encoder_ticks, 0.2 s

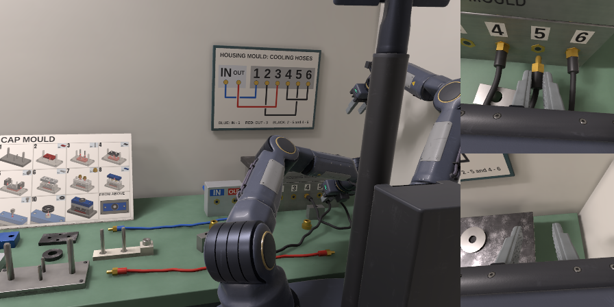R joints 31 23 38 56 149 -60 -5, 633 -401 368, 71 0 -71, -1 -100 0, 40. L joints -37 83 42 55 75 -73 92, 553 -276 62, 73 -1 -68, -1 -100 0, 15. Torso joints 528. Base. Camera -525 389 526, 93 -26 -25, -26 -97 4
2402,2305,2475,2685,3743,1371,1989,40,1628,2994,2521,2674,2904,1223,3093,15,528,0,0,2048

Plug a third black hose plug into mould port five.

2402,2306,2475,2685,3743,1371,1989,40,1626,2996,2521,2666,2907,1218,3091,0,528,0,0,2048
